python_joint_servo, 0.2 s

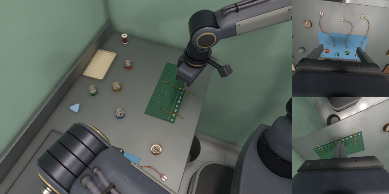R joints -18 16 -7 103 -20 66 36, 419 -189 93, 0 0 -100, 28 96 0, 1. L joints -14 27 -3 76 -19 82 15, 507 189 153, 0 0 -100, 0 100 0, 110. Torso joints 375. Camera 402 225 622, 20 -51 -83, -93 -37 0
right.servo_j([-0.307, 0.277, -0.114, 1.797, -0.342, 1.161, 0.632])
right.gripper.move(0.001)
left.servo_j([-0.251, 0.466, -0.051, 1.333, -0.324, 1.425, 0.265])
left.gripper.move(0.110)
torso.move(0.375)

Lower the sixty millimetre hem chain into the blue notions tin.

right.servo_j([-0.309, 0.287, -0.113, 1.785, -0.340, 1.164, 0.634])
right.gripper.move(0.000)
